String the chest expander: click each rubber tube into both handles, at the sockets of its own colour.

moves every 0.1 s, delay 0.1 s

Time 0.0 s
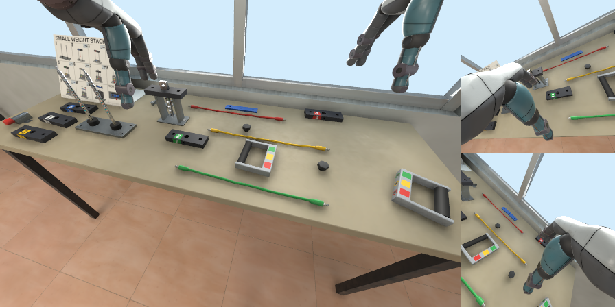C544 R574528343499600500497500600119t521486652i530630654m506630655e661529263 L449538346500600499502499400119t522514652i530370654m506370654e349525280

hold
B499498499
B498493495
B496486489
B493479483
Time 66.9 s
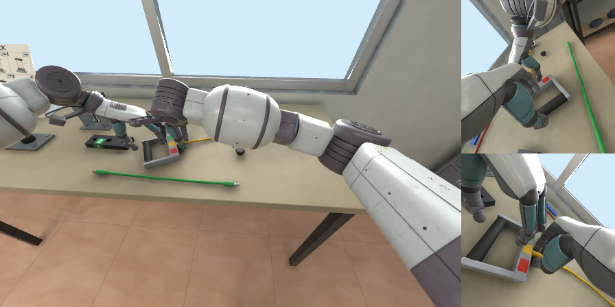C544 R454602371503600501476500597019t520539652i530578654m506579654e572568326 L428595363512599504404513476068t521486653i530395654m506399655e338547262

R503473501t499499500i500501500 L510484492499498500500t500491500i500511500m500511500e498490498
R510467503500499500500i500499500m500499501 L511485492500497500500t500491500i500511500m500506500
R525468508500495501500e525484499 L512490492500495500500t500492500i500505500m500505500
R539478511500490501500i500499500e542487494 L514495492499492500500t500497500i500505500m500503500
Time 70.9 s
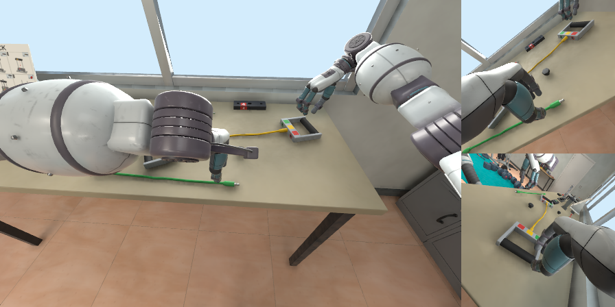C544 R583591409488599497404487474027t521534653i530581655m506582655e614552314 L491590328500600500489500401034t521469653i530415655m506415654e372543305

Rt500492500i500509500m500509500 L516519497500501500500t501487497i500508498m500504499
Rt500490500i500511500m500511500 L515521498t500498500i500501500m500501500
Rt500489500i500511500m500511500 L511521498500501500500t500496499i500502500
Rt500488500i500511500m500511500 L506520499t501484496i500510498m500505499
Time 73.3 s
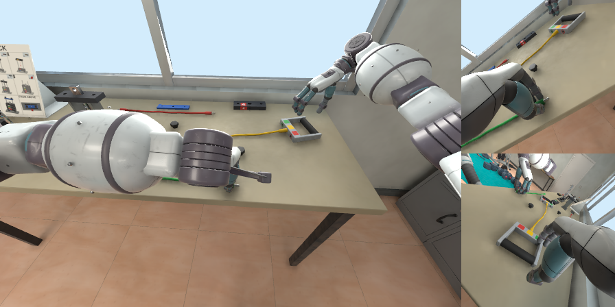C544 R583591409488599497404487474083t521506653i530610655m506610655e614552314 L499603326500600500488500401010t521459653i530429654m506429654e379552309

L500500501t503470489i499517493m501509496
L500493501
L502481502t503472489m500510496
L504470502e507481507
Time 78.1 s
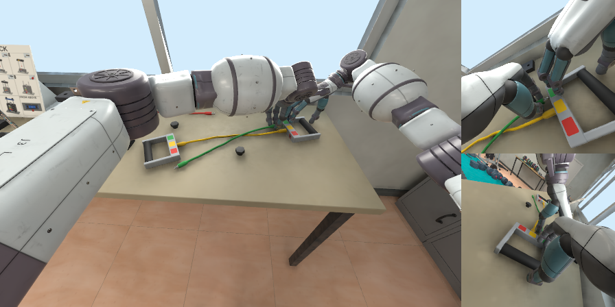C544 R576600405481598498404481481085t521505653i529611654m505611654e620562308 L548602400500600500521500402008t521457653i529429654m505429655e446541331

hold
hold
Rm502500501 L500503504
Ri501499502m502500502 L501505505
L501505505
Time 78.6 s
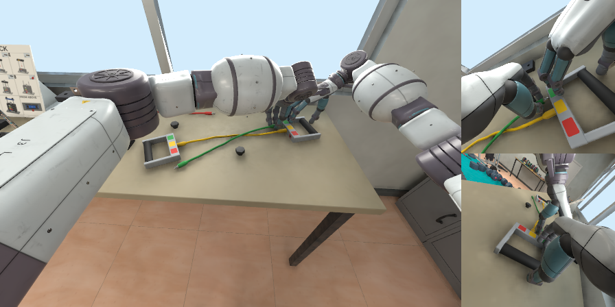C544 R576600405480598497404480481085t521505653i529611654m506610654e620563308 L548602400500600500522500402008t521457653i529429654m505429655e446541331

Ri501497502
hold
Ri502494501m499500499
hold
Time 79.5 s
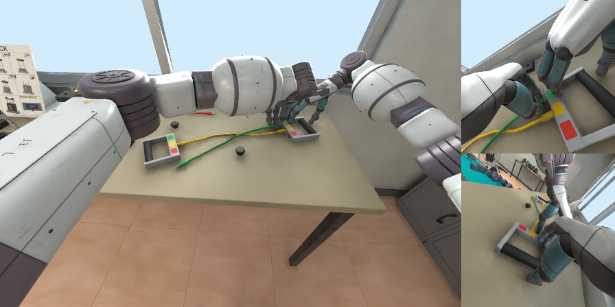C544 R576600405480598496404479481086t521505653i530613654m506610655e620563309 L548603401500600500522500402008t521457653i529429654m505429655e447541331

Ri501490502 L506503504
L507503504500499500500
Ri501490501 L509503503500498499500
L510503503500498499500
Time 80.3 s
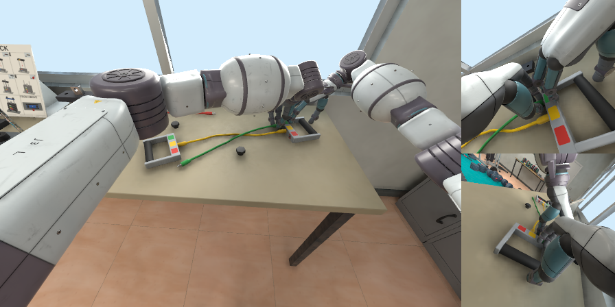C544 R576600405480598496404480481084t521505653i530610655m506610655e620563309 L552602402500600500527500404007t517457653i529430654m505428655e452541331

hold
Ri501493501 Li500515494m502511495
Ri501494501m499503500
Rm499504500
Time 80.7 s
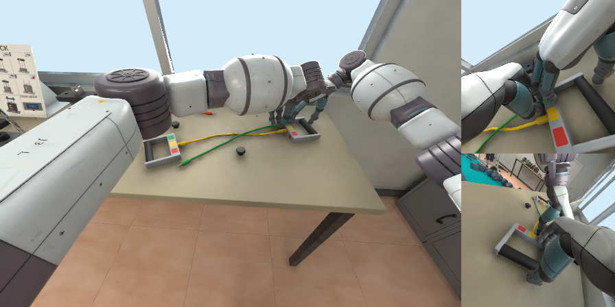C544 R576600405481598497404480481082t521505653i530608654m506608654e621563309 L552602402499600500529501404007t517457653i530431654m506427655e454541331

Rt500502500m499500500 Lt506477492i500512495m500509496
R499525502t500504500i500496500 L505504502500504499500t503491498i500505499m500504499
R498525501t501512500i500491500m500496500 L502504502500507499500t501501500i501500500m499500500
R498525501t501521499i500485500m500492500 L501504502499506499500i501499500m500499500
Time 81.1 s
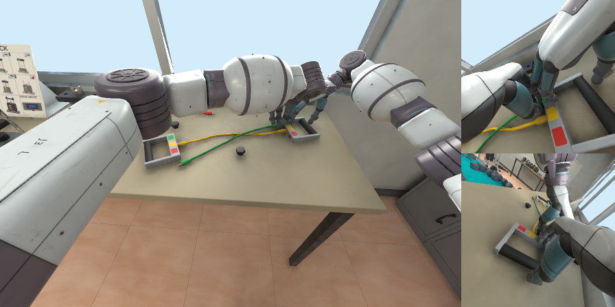C544 R575600405480598497404480481081t521507653i530609654m506608654e620563309 L552602402499600501527501404008t516457653i529430654m506427655e453541331

Rt500499500i500498501m500500501 L501505502499503500500t500501500
Ri501498502 L498508501499503500500i500499500m501498500
Rt500492500i501497502 L493511499500504500500t500502500i500498500m500497500
Rt500496500 L493512500t501506500i500493500m500494500
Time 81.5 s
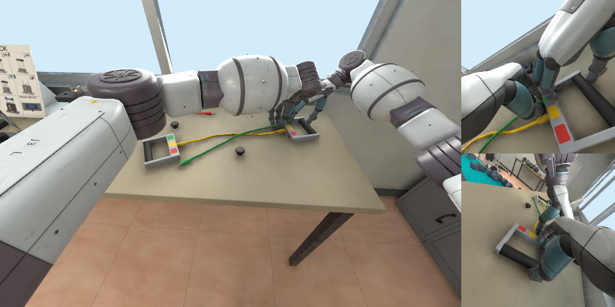C544 R575600405480598497404480481075t521512653i529610653m506606655e620563308 L551602402500600501522501402011t517459653i530428654m506426656e449541331

Rt500499500i501495502 L496508501499501500500t503506500i500493500m500495499
Ri501494502 Lt504506500i500493500
Li500498500
Ri502494501 Lt503502501m500502500
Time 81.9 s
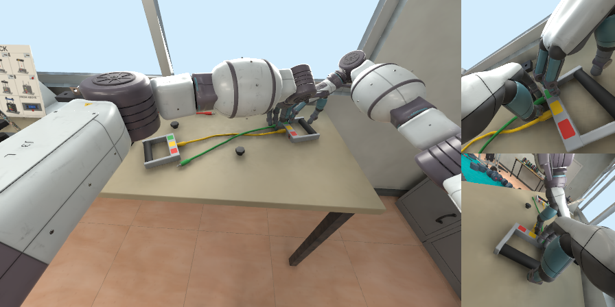C544 R575600405480598497404480481080t521508653i529609654m506607655e620563308 L549604401500600500519500402021t520462652i530420654m506421655e446542331

Lt502498501i500503500m500505500
Ri502494501 Lt501498501i500503500
Lt501497501i500503501m500505500
Lt501496500i500504500m500505500
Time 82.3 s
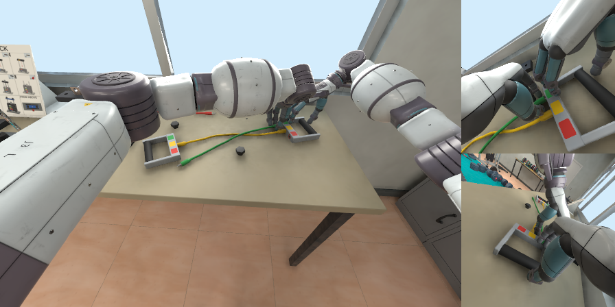C544 R575600405480598496404480481079t521508653i530608655m506607655e620563309 L549604401500600500519500402018t521461653i530422654m506424655e446542331

Lt501496500i500504500m500505500
Ri501494501m500501499 Lt501494500i500506500m500505500
Li501500500m500500499
Lt502482494i500510496m500506497
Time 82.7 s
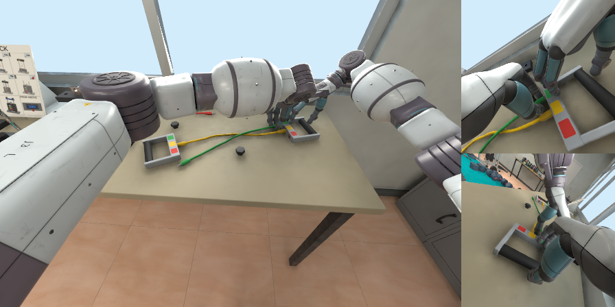C544 R575599405480598497404480481079t521508653i530608655m506607655e620563309 L549604401500600500519500402012t521460654i530425655m506429655e446542331

Ri502493501 Lt505463484i499523490m501512494
Rm500500501 Lt508447470i499536482m501521490
L502505504t508449471i499535483
L505505505500499501500
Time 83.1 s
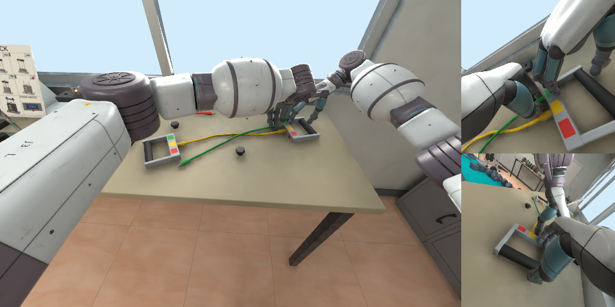C544 R575599405480598497404480481079t521508653i530608655m506608654e620563309 L549604401500600500519500402008t521457653i529427654m506429654e446542331

R498526501i501493501 L509503505500496501500t509449471
R498526501 L512502505500493502500t509448471i499534483m502520490e523495500
R497526501 L516502505499491502500
Ri501496501 L517502504499492502500i499534483m503522490
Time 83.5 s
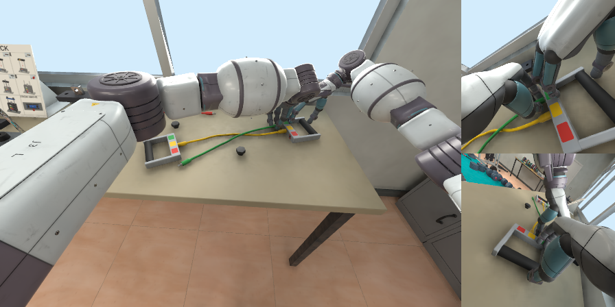C544 R575599405481598497404480481076t521508653i530605655m506605654e621563308 L550604401498600500525500403007t518457653i530429654m504429655e451542331

Rm500505500 L516502503500495500500
Ri501499501m500507501
Rt500502500i501499501m500508501
R497527502i500500501m500509501
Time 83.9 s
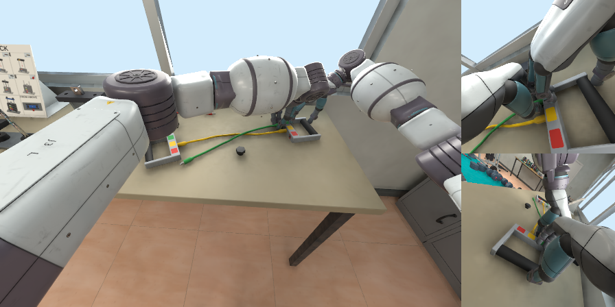C544 R575599405481598497404481481075t522507653i530604655m506603654e620563308 L552603402497600499533501406007t516456653i530430654m512427656e457541331

Rt499502500m500510501
R497527501i500498500m500504501 L510503501499501500500
R496527501t500508500i499495500m500499501 L513503502499498500500
R495527501 L516502502499496500500
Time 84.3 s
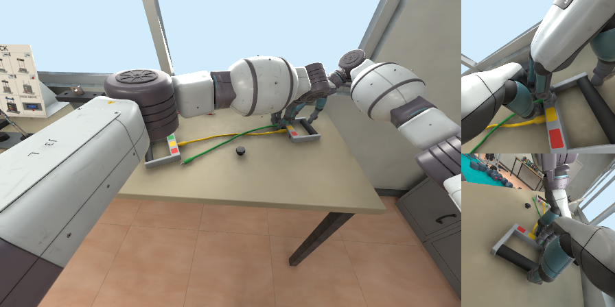C544 R575599405481598497404481481075t521508653i530604655m506603654e621563308 L552603402496600499534501406007t516456653i530430654m512427657e458541331

Rm500499501 L519502502500495499500
R496527502 L520502502500495499500
R495527502 L519502501500497498500
L518502501499499498500
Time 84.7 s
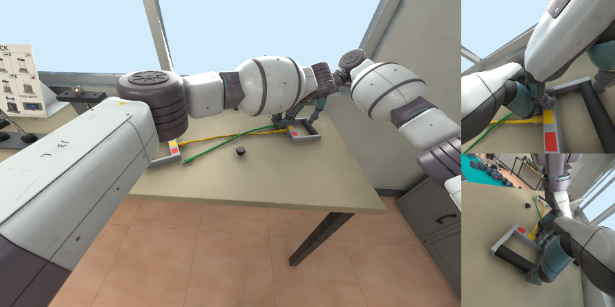C544 R575599405482598497404482481074t523505653i530601654m506598653e621563308 L554603403495600499543501410007t513456652i530431654m513426657e464541330

L517503500499500499500
hold
hold
R499523503t498511501i500501501m500505501 L511503500498509499500
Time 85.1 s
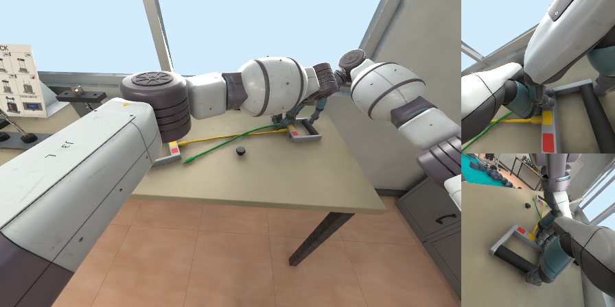C544 R575599405482598496404481481074t524504653i530600654m506597653e621563308 L554603403496600500545502411006t512455652i530431654m513426657e465542330

R504518504t498507500i500505501m500509501 L505503499498516499500e482496503
R508513505t498501500i500510501m500513501 L499503498499519499500e471495503
R510509505t498496500i500510501m500513501 L495503498499518499500
R507507503i500507500m500511501 L495503498499512499500t513447471i499534482
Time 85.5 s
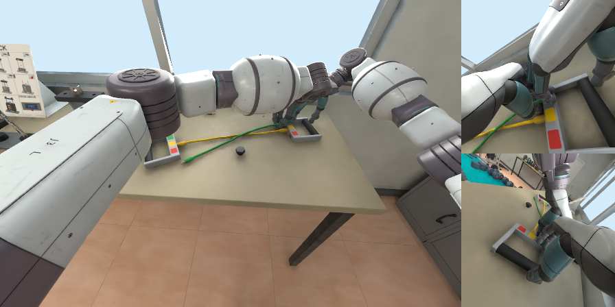C544 R576599405483598497403483481077t522509653i530608654m506604654e621562308 L553603402496600500530501405007t516456653i530430654m513427657e457540330

Rm500507501
R501506501
Ri499499500m499502501
hold
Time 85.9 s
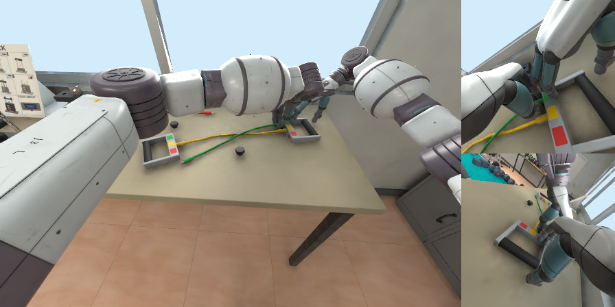C544 R578599405485599498403485480092t522503653i530616654m507615654e621561307 L552603401497600500521501402008t517457653i530430655m513427657e451540330

R500506501t500502500i499497500m499499501 Lt507458481i499527488m494519491
R500501501t500506500i500493500m499494501e502495500 Lt502485496i500509497m498506498
R501495502t500509500i500490501m499490501 Lt501500500i501500500m501500500
R503489502t500511500i500489500m499488500 L499502500t501501500i501500500m503499500
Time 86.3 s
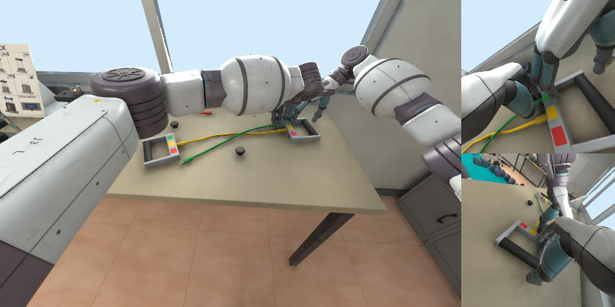C544 R578598405486599498403486480086t522506653i529611654m506613655e621560307 L552603401497600500520501402009t516458653i530429655m510427657e451540330

R502485501t500511500i500489500m500489500 L500501500i500499500m502499500
R499485499500501499500t500510500i500489500m500489500 L500495500t500499499i500499500m501498500
R496485497t500509500i500489500m500489500 L500487500t501501499i500497499m501496499
R493484496500501500500t500509500i500489500m500489500 L497474499t502504499i499493499m499494498
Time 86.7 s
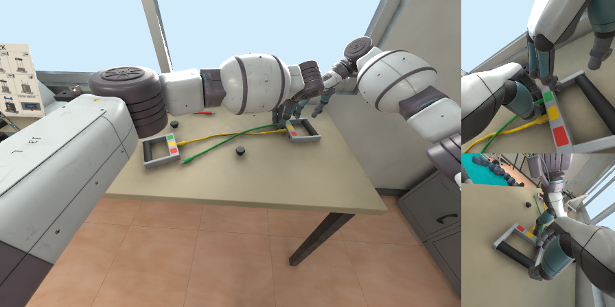C544 R579593405488599498403488481062t522517653i529599654m506600655e622557307 L552602401497600500520500402013t517460653i530427655m513426657e451540330

R490484495500501500500t500509500i500489500m500489500 L492465497500501500500t503507500i499490500m497493499e488480500
R487486494500502500500t500508500i500495500m500495500 L477465493500504500500i499493500m495495499e470479500
R485488493500503500500t500502500i500496500m500496500 L462472489500508500500t502502501e451484498
R482494492500504500500t500503500m500498500 L450485486500512499500m497500499e433493494
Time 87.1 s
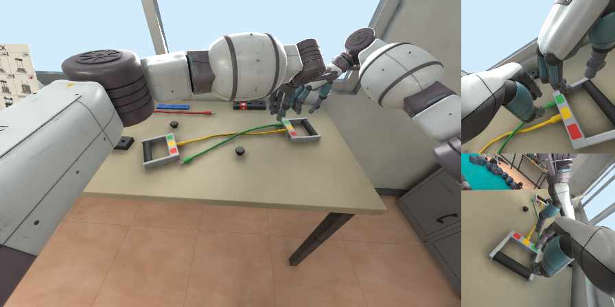C544 R574586403488599498402488484038t522529653i529587655m506587655e623556306 L545588399497600500516501401027t520466653i530419654m509418655e445533330

R479497491499505500500t500503499i500496499m500497499 L446494484500514499500t501499500m498500499e427498489
R479501490499506500500t501516496i500489497m500494498 L444500483500515499500m498500500e427503485
R477500490500506500500t500501500i501500500m500499500 L444500483500516499500t501500500e427503480
R468502486500509500500m500501501e511506490 L444500482500516499500e429504476
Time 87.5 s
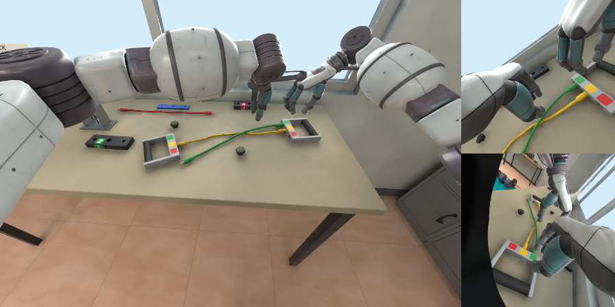C544 R566585399489599499401489491024t522537652i529579653m506583653e627558303 L524585393499600503496503400026t521465653i529419654m506418654e417531327

R456502481499512499500e511506488 L444500482500516499500e432504472
R450502478499513499500i500503501e510506489 L443500482500515499500e435505468
R449503477500513499500 L443500483500515499500e437505464
R450503478500514500500 L443500483500516499500e441504461
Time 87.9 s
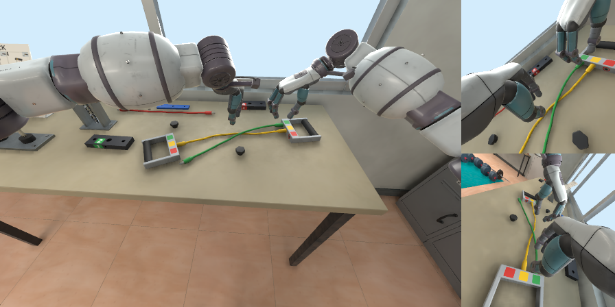C544 R548585391491600500401492508033t522531653i530585655m506585655e631560299 L501585386500600504474504404026t521465653i529419654m506418655e389532316

R449502478500514500500 L444500484500516499500e443503457
R449502478499514500500 L444500483500516499500e447504455
R449502477499514500500 L443500483500515499500e452503454
R449504477500513499500 L443501484500515498500e455503452
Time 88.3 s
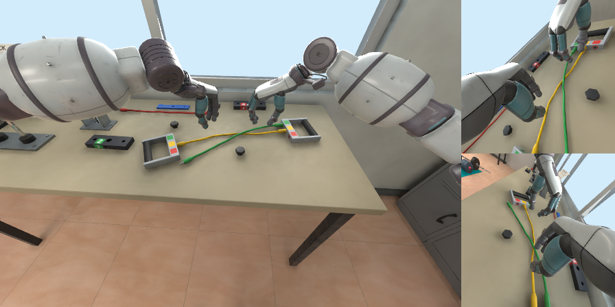C544 R527587382493600500404493528034t522531653i530586655m506585655e631561299 L478584379503600505453506412026t521465653i529419654m506418655e365534299

R449502478500513499500 L444500484500516498500e461503453
R449502478500513499500 L443500484500516499500e464503452
R450502478500514499500 L443499484501515499500e469503454
R450503478500514499500 L443500484501515499500e473504456
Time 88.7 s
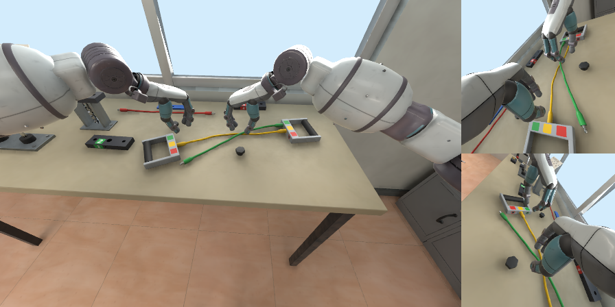C544 R508588374496600501410496544034t522531653i530586655m506585655e626561303 L458585373505600505436507423026t521465653i529419654m506418655e348535279

R450503478499513499500 L443501483500515499500e477505458
R451501479499513500500 L443500484500516499500e481504461
R453502480500513499500 L443499484500516499500e484503464
R458503481500511499500 L444501484500515499500e487503469
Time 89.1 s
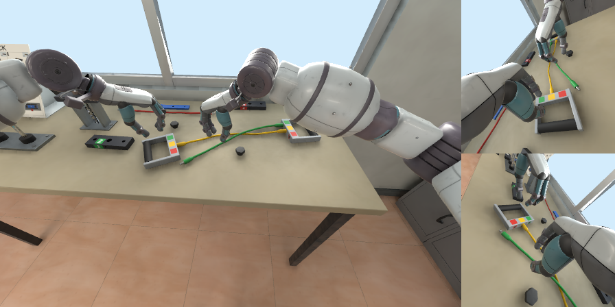C544 R488588366497600501421498561034t522531653i530586655m506585655e615561311 L434584367508600505421509439026t521465653i529419654m506418655e338537261

R462501483500510499500 L444500484500515499500e489501471
R468502486500509499500 L446501485500515500500
R471500488500508499500 L450499486500514500500
R477502489499506499500 L457501487500512500500
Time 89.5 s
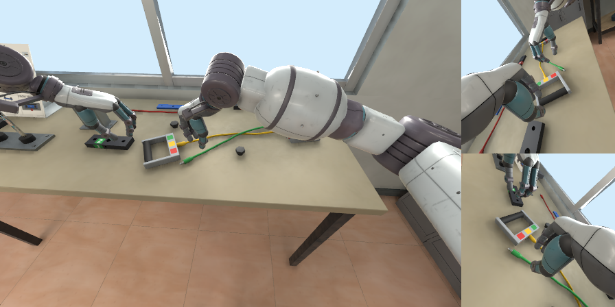C544 R470589358500600501432499573034t522531653i530586655m506585655e601562319 L409583359511599505409512460026t521465653i529419654m506418655e333537249

R482501492500505500500 L462501489500511500500
R490501496 L470501492499509500500
L477500494499506500500
L487500497
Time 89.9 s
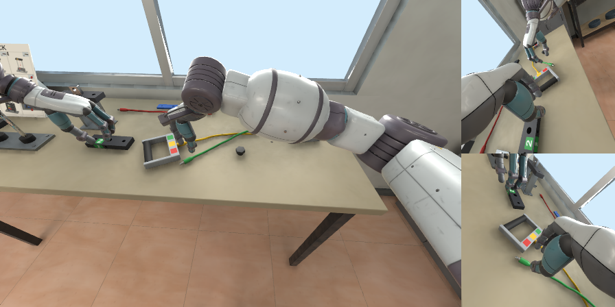C544 R464590355500600501436499577034t522531653i530586655m506585655e593563322 L396583355512599504405513473026t521465653i529419654m506418655e331538243

hold
L500501500
L500501500500501500500
hold
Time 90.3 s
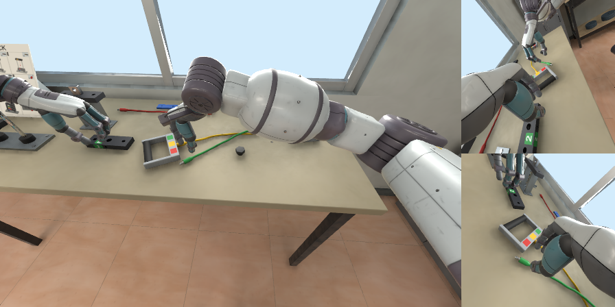C544 R464590355500600501436499577034t522531653i530586655m506585655e593563322 L393583355512599503404513475026t521465653i529419654m506418655e331538243

hold
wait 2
L500499500
L501498498
hold
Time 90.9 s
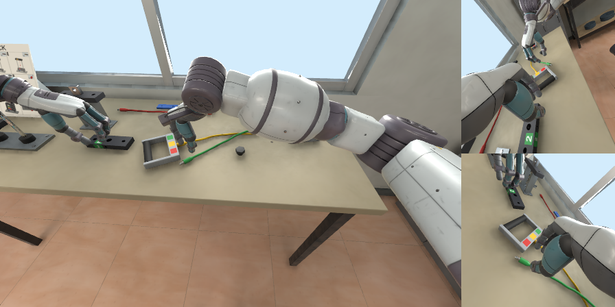C544 R464590355500600501436499577034t522531653i530586655m506585655e593563322 L393583354512599503404513476026t521465653i529419654m506418655e331538243

hold
hold
R499509494500507500500t500501500i500498500m500498500 Lt500501500i500499501m500499500
R498519489500514500500t500504499i500497499 Lt500505500i500495501m500496500
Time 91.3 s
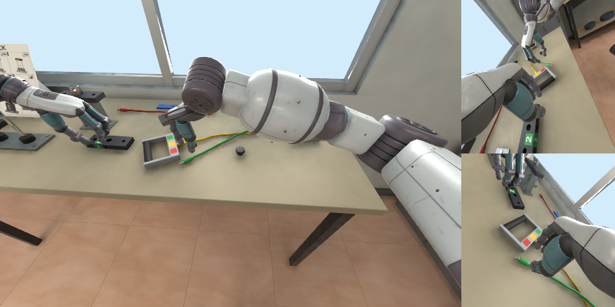C544 R464590355500600501437499578034t522531653i530586655m506585655e593563322 L393583354512599503404513476026t521465653i529419654m506418655e331538242

R497526487500517500500t501518496i500488497m500494498 Lt500508500i500492500m500492500
R498526490500516500500t500502500i500498500m500498500 Lt500511500i500490500m500490500
R499524494500510499500t501510498i500493499m500496499 Lt500511500i500489500m500489500
R499520497500504499500t499492502i500504502m500501501e497507499 L500500500t500512500i500489500m500489500
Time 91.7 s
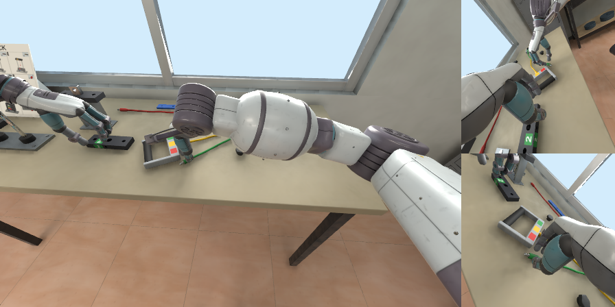C544 R463600351499600500456499590019t522540652i530579654m506581654e589570321 L393583354512599503404513476044t521474653i529410655m506410655e331538243

R500512499 Lt500512500i500488500m500489500
R500504500i500505501 Lt500512500i500488500m500488500
Rt499493502i500505501m500501500 Lt500511500i500489500m500489500
Rt499493502i500505501
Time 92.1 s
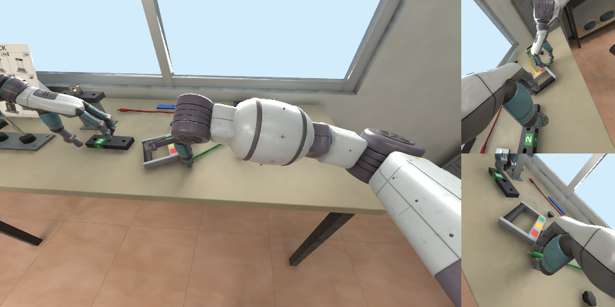C544 R463603351500600501458499591021t522539652i530579654m506581654e588571321 L393582354512599503404513476073t521488654i530395655m506395655e330538243

Rt499492502i500505501
hold
Rt499491501
Rt500500501i500497500m500497500
